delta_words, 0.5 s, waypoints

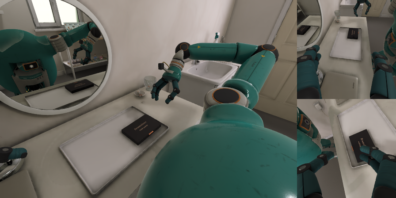R 66 307 502, -40 74 -54, -55 28 79, 64, tips 0 -41 140, 12 40 141, -12 40 141. L -283 210 198, 44 54 72, 82 8 -57, 126, tips 0 75 145, 12 -74 147, -12 -74 147. Base. Camera 1266, 2 52 85, 100 -4 0

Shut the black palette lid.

R right 2 up 6 away 3 tipaway 0 open 1t500500500i500500501 L right 0 B500500500
